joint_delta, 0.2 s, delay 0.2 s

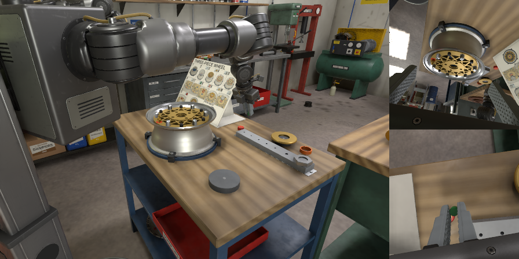R joints 95 33 -115 68 -60 -7 -29, 696 -385 93, 33 -15 -93, -41 -91 0, 12. L joints 105 32 -92 89 -66 42 51, 535 109 307, -21 -60 -77, 94 -33 0, 110. Torso joints 791. Base. Camera -295 -621 477, 80 42 -43, 46 -89 -1

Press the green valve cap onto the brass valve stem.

R579507520744366458777488 L500501500501500500500500 B500500500
